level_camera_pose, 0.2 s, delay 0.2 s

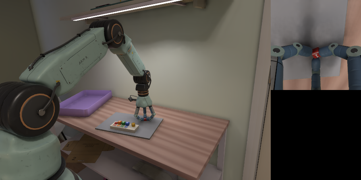R 22 463 921, 1 100 0, 89 -1 46, 16, tips 0 -16 132, 13 8 132, -14 8 133. Base. Camera 476, -2 29 96, 100 7 0
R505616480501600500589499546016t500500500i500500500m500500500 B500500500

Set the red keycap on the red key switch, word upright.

R494609477501600500567500574001t500503499i498499499m504498498
